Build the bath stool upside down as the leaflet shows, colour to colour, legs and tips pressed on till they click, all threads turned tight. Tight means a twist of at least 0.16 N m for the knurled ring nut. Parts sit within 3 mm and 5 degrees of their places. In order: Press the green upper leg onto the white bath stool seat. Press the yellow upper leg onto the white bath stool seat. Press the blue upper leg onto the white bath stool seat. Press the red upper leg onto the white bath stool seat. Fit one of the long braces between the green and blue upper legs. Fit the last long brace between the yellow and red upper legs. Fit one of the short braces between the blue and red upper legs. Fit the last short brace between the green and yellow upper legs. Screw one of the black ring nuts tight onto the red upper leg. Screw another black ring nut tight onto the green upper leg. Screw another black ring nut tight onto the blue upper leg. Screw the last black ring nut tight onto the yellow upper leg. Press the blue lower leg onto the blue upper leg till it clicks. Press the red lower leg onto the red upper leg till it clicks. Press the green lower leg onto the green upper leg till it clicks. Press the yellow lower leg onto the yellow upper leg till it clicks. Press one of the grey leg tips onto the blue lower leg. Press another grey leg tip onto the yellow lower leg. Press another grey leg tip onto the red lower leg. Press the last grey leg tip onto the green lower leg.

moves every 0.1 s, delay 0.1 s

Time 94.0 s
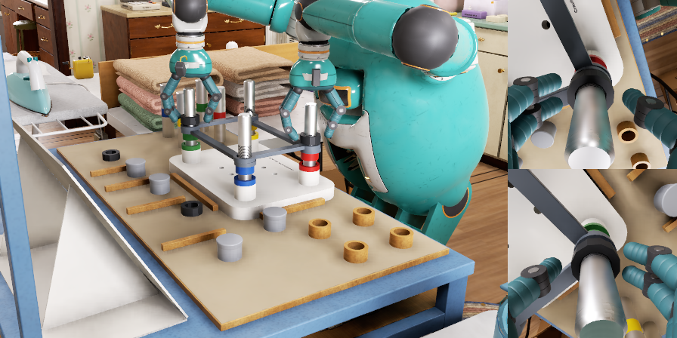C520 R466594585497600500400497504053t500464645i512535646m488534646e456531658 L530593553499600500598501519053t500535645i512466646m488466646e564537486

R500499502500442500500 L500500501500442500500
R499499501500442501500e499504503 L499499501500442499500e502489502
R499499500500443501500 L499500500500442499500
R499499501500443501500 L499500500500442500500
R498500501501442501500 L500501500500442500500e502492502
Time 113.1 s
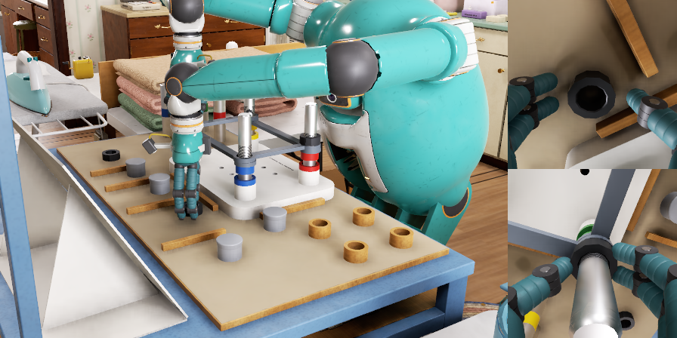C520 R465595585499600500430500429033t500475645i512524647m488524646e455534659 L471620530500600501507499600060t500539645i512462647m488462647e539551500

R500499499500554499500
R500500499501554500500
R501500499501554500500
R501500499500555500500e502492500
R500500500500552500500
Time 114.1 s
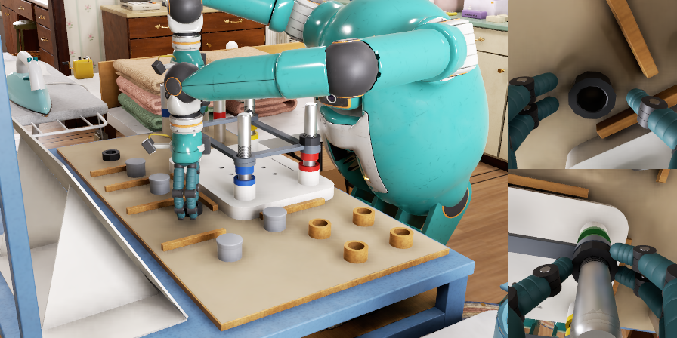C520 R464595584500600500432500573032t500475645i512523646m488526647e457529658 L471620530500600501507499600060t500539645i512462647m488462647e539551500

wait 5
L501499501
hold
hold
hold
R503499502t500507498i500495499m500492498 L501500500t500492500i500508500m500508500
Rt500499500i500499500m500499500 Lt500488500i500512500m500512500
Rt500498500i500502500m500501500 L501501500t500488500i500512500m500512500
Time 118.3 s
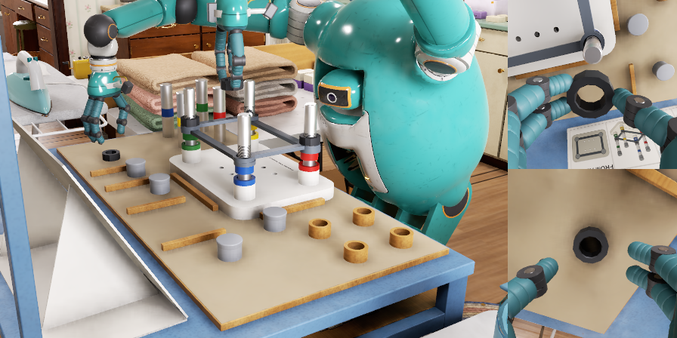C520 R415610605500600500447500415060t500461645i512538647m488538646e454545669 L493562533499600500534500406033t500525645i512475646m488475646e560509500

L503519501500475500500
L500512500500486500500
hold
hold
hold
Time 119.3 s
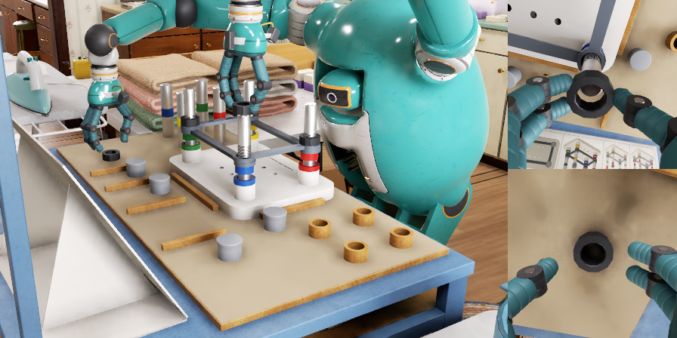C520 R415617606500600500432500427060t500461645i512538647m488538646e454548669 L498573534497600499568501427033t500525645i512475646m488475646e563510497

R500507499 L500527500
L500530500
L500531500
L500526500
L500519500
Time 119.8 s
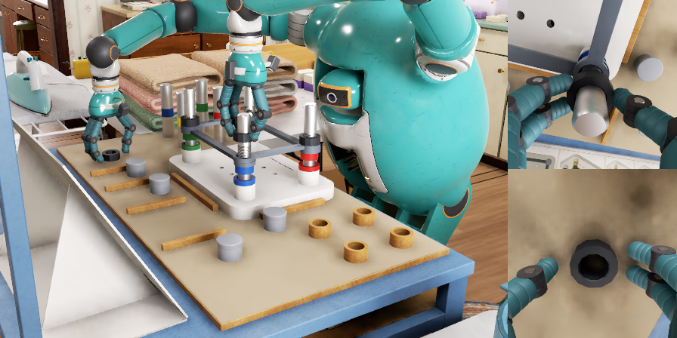C520 R415622606500600500430500428060t500461645i512538647m488538646e454551669 L498589534498600499568501426033t500525645i512476646m488475646e560516495

L500510500
hold
hold
hold
R499501500t500508500i500492499m500492500 L500501500500513500500
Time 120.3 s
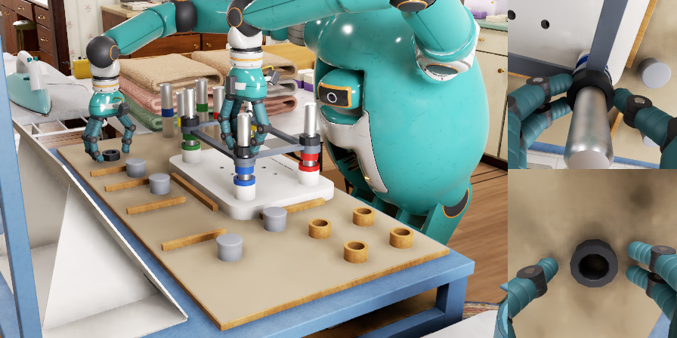C520 R415622606500600500430500428060t500461645i512538647m488538646e454551669 L498592534497600499568501427033t500525645i512476646m488475646e560517495

R499502501t500512500i500488499m500488500 L500501500500528500500
R499502501t500512500i500488500m500488500 L500502500500541500500e500506497
Rt500504500i500497500m500497500 L499502500500551500500
Rt500504499i500497499m500496499 L499502500500556500500
R500499500500499500500t500510497i500492498m500491498 L499502500500557500500e500508496
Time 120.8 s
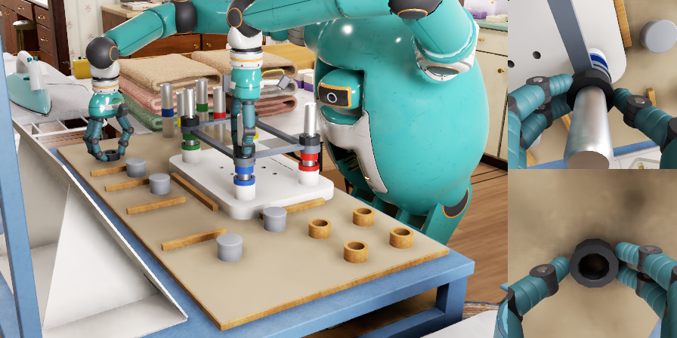C520 R415623606500600500430500428039t500472645i512528646m488528646e454551669 L497592534497600501508501400033t500525645i512476646m488475646e560520494

R500492500500498500500t500516495i500487497m500487497 L499502500500558500500
R499483500500494500500 L499502500500558500500
R500474499500483500500t500514496i500488497m500489497 L500502500500557500500
R502468500500472500500 L500502501500557500500
R508463500500463500500t500514496e502483505 L500502501500557500500e496507499
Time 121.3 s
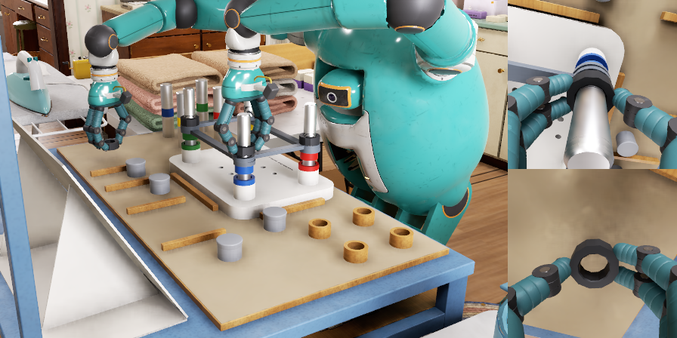C520 R416612606500600500451500413033t500475644i512525646m488525646e454547670 L497592534498600503411500454033t500525645i512476646m488475646e559526491

R514463500500458500500e504481509 L500502501500557500500
R523466499500456501500e504483510 L501502502500558500500
R531471499500456500500e505486513 L501502502500557500500
R538475499500455500500 L501502502500557500500
R542478499500455500500 L501502501500557500500
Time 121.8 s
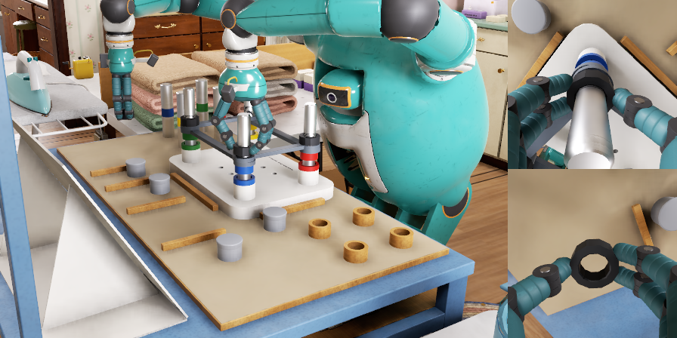C520 R427596606500600500521500402033t500475645i512525646m488525646e456540674 L497593535500600502411499546033t500525645i512476646m488475646e558528491

R543478499501456500500 L502502501500557500500
R543478499501456500500 L502502501500558500500e497506500
R543478498500456499500 L502502501500558499500
R543479499500456499500e503490502 L503502501500557499500
R542479499500456500500e503488498 L503502501501557500500
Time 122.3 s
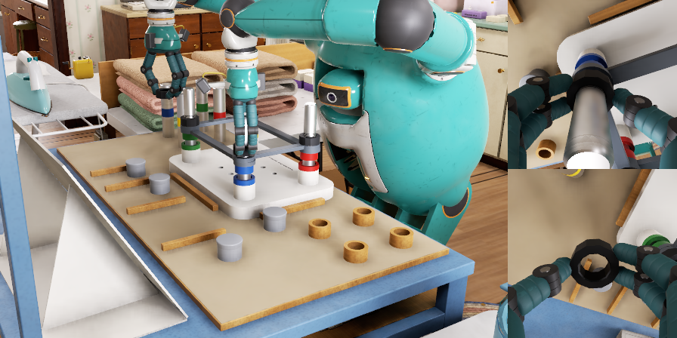C520 R451584605500600500587500451033t500475645i512525646m488525646e458535679 L497593535501600499496501600033t500525645i512475646m488475646e556532491

R543478499501455500500 L503502500501557500500
R543478498501455499500 L503502500500557500500e500505499
R543479499500456499500 L502503500500558499500
R543479499500456500500 L502503499500557499500
R543480498501456500500 L502502499500557500500e503504497
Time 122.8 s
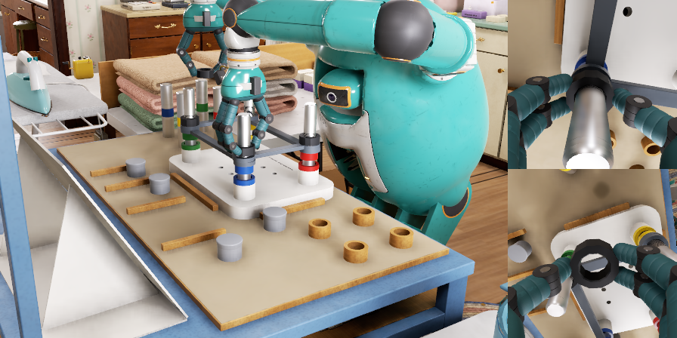C520 R475572605499600500595501532033t500475645i512525646m488525646e459529677 L497593535500600498585501552033t500525645i512475646m488475646e556535490

R542479498501456499500e500489480 L502503499500558500500
R540481499500456499500e500491480 L502503499500555499500
R532494499500457499500e498498482 L501502499500546499500
R522509499500458500500 L501502499500535499500
R512518499500465500500 L501503499500520499500
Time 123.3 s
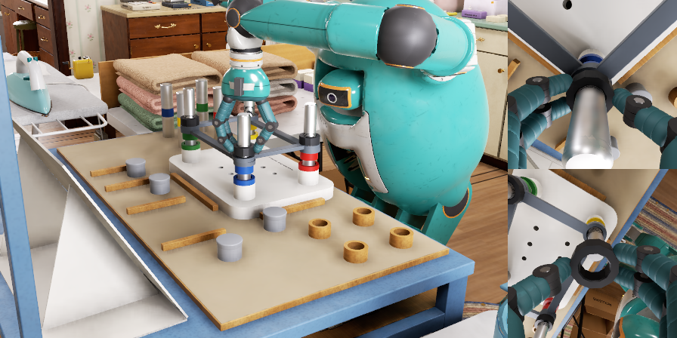C520 R496566604499600500532500595033t500475645i512525646m488525646e458527666 L497593534497600498590502456033t500525645i512475646m488475646e557538489

R504521500500475499500
R500514500500487499500
hold
R500500499
hold
R500501499 Lt500489497i500509498m500510497
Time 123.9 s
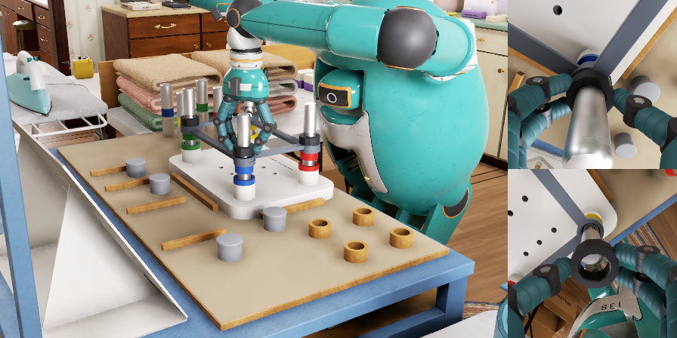C520 R497572604500600500509500600033t500475645i512525646m488525646e456532664 L497593534497600499587502451033t500525645i512475646m488475646e557538488

R501506498501500500500 Lt500496499i500503499m500504499
R501511496 L501502499500499499500t500501500i500499500m500499500
R501512497 Lt500502500i500498500m500498500
R500513499 L501502500500499500500t500503500i500497500m500497500
R500520500 Lt500504500i500496500m500496500
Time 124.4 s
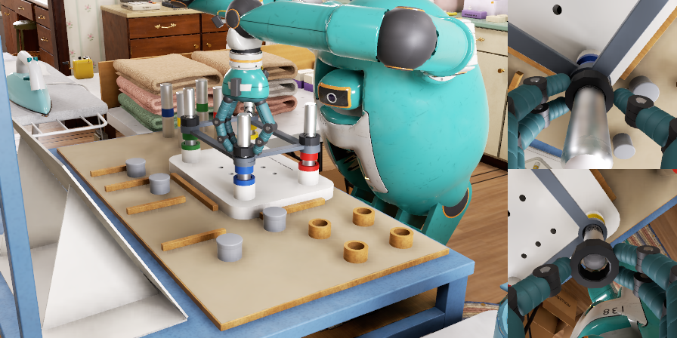C520 R498576603500600501509499600033t500475645i512525646m488525646e456534662 L497593534498600499588501452037t500527645i512473646m488473647e557538488

R500526500e499511499 L501501500500498500500t500508500i500492500m500492500
R500530500e498513501 L500500500500488499500t500507501
R500530500 L500499500500475499500t500506501i500496500m500496500
R500525500 L500499501499460500500
R500517500 L500499501499449500500
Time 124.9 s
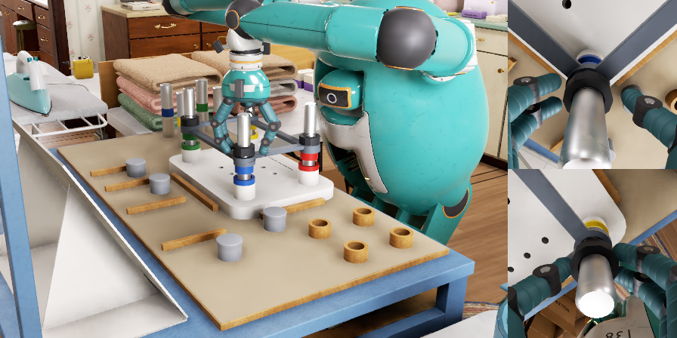C520 R498592603500600501509499600033t500475645i512525646m488525646e454543663 L498593534499600498599501487053t500536646i512466646m488465647e557538489

R501509500 L500499501500444500500e498493503
L500499501500443500500
L499499500500442499500
L499499501500442499500e498493503
L499499501499442499500
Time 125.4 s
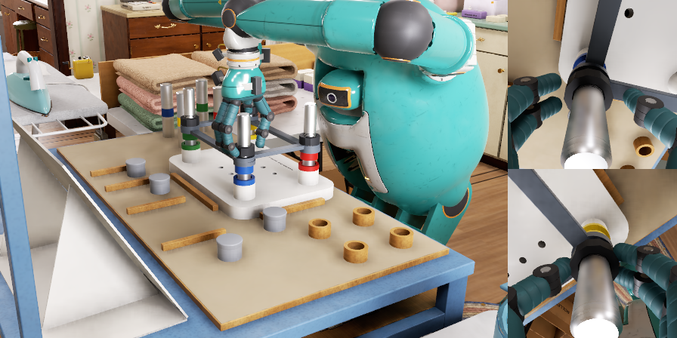C520 R498594603499600501509499600033t500475644i512525646m488525646e454544663 L498593535502600499567500574054t500536646i512466646m488465647e556535490

L499498500499443500500
L499499500499442500500
L499499499499443500500e502490502
L499499500499442500500
L499499500499442500500
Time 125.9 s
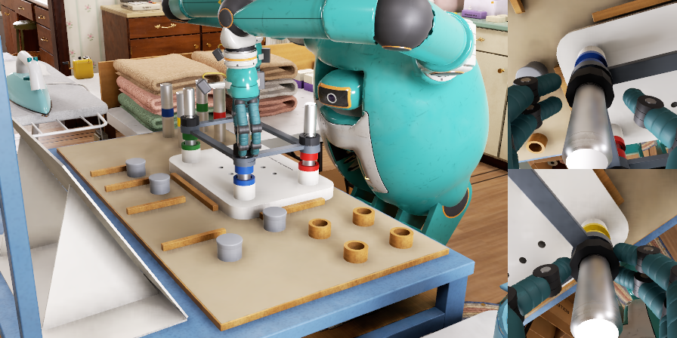C520 R497594603499600501509499600033t500475645i512525646m488525646e454544663 L497592535503600500467501594054t500536646i512466646m488465647e556531491

L500500499499442499500
L500500499499442500500e503492501
L500500499499442500500
L500500499499443500500
L499500499499442500500e502491502
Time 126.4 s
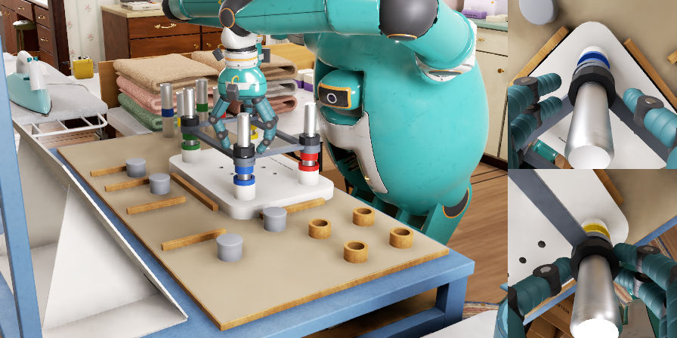C520 R498594603499600501509499600033t500475645i512525646m488525646e454544663 L497592535502600502401501515054t500536646i512466646m488465647e557527492

L500500499499442500500
L501500499499443500500
L501500499499443499500e502491503
L501500499499442499500
L500499500499444500500
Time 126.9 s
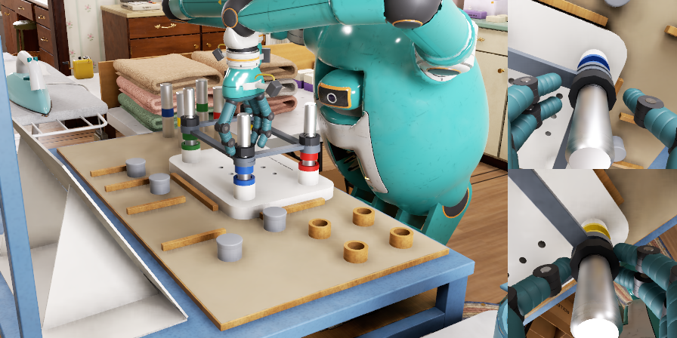C520 R498594603499600501509499600033t500475645i512525646m488525646e454544663 L497592534500600502441501419054t500536646i512466646m488465647e559523493

L500500499499453500500
L501500499499466500500e501491504
L501500500499481500500
L500500501500493500500
hold
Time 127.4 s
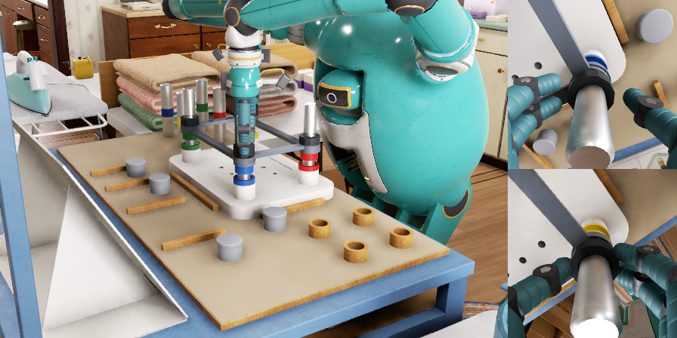C520 R498594603499600501509499600033t500475645i512525646m488525646e454544663 L497592534499600500501500400054t500536646i512466646m488465647e559519495

hold
hold
hold
R500501499500514500500 L500500499500502500500t500491500i500508500m500508500
R500501499500529500500 Lt500488500i500512500m500512500
R500501499500542500500 L500500500500501500500t500491500i500508500m500508500
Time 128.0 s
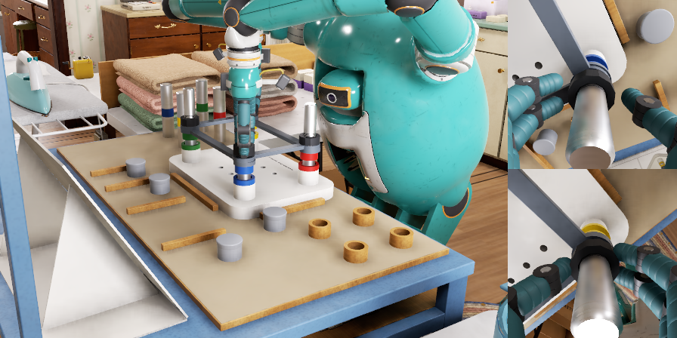C520 R497594603499600501523499597033t500475644i512525646m488525646e454544663 L497592534499600500500500400046t500532646i512469647m488469647e559519494

R499501500500553499500e502493503 Lt500495498i500504499m500504499
R499501500500558499500 Lt500490497i500507498m500507498
R499501500500559500500 L500500500500502500500t500484495i500511497m500512497
R499501500500559500500e502490504 L500500500500512500500t500484495i500511497m500512497
R500501500500559499500 L500500500500525500500t500484495i500512497m500512497
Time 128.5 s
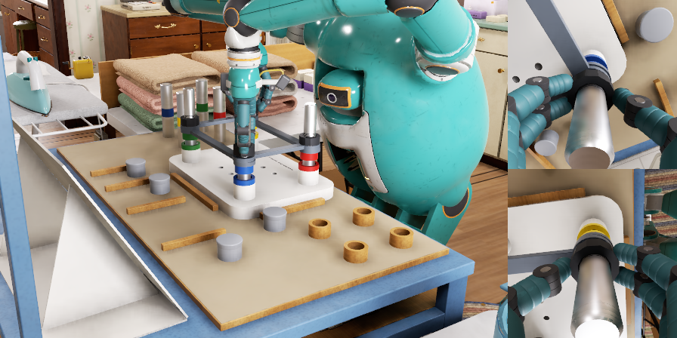C520 R497594603500600501594500534033t500475645i512525646m488525646e454540664 L497592534499600500496500400033t500525645i512476646m488475646e559519494

R500501500500559499500 L500500500500540500500
R500501501500559500500 L500500500500551500500
R500501501500560500500e503490503 L500500500500557500500i500511497
R500501501500559500500 L500500501500558500500
R500501501500559500500 L500500501500558500500e499506497
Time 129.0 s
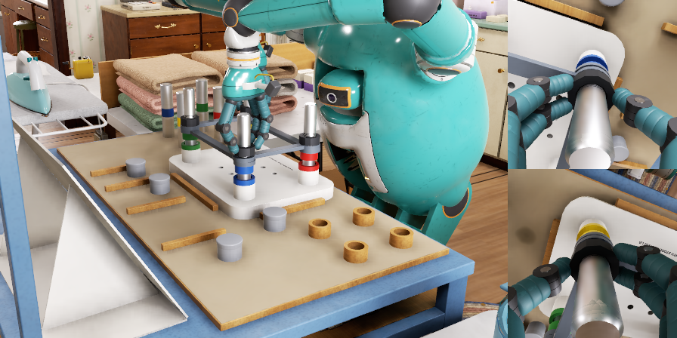C520 R497594604500600500565500424033t500475645i512525646m488525646e456534667 L497592534500600500415500447033t500526645i512476646m488475646e558524492

R501501501500559499500 L500500501500557500500
R501501501500559499500 L500500501500557500500
R501501501500559500500e502491502 L501500501500558500500
R501501500500559500500 L501500501501558500500
R501501500500559500500 L501500501501558500500e500505498
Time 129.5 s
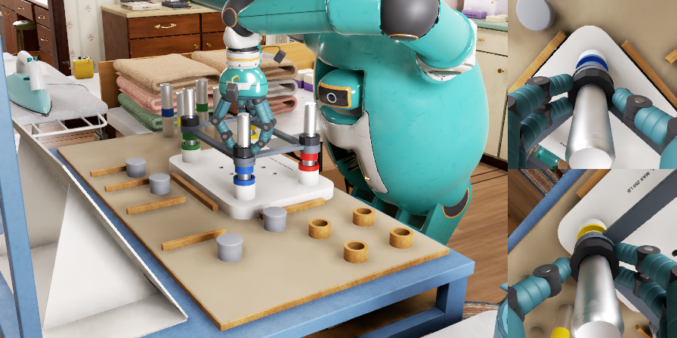C520 R497594604500600499473499404033t500475645i512525646m488525646e457531668 L497592534499600500408500539033t500526645i512476646m488475646e558527491

R501501500500559500500 L501500501500557500500
R501501500500560500500e502489499 L501500501500557501500
R502501500500560500500 L501500501500558500500
R502501500500559500500 L502500500500558500500
R501501500500558499500 L501500500501557500500e501505498
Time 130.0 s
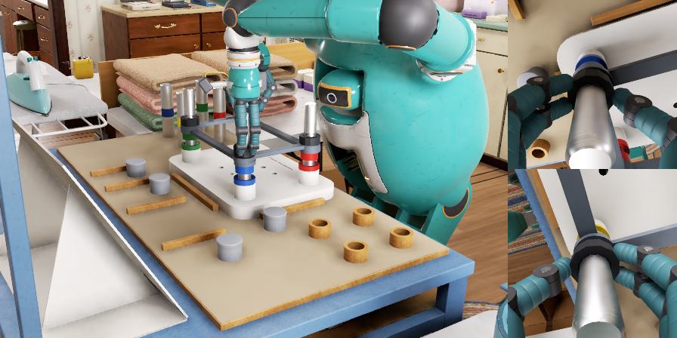C520 R498594604499600499402498481033t500476644i512525646m488525646e458526667 L497592535500600500492500600033t500525645i512476646m488475646e557531490

R501501500500556499500 L501500500501557500500
R501501500500548500500 L501500500500557500500
R501501500501536500500 L501500500500557500500
R501501500501520500500 L501500500500557500500e500506498
R501501500500507500500e502495499 L501500499501558500500
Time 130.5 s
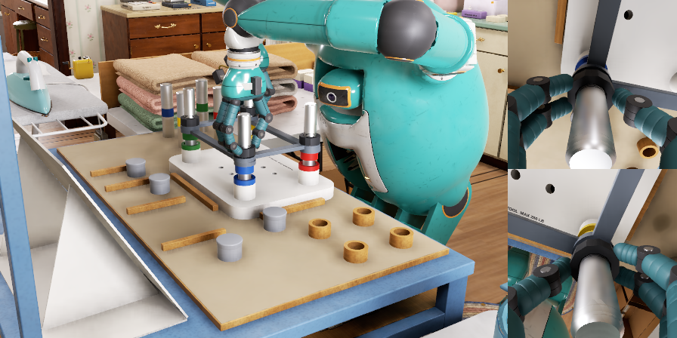C520 R498595604499600500421499562033t500475644i512525646m488525646e459523666 L497592535499600500589501545033t500525645i512476646m488475646e557535489

L501500499501557500500
L501500499500555500500
L501500500500547500500
L500500500500535500500
L500500500500519500500e500499500
